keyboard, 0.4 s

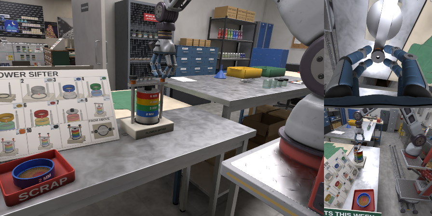R 11 130 934, 0 100 1, -77 -1 64, 26, tips 18 -21 147, 18 21 147, -18 21 146, -18 -21 146. Base. Camera 382, 2 29 96, 100 -6 0

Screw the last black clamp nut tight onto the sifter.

> q51 x1
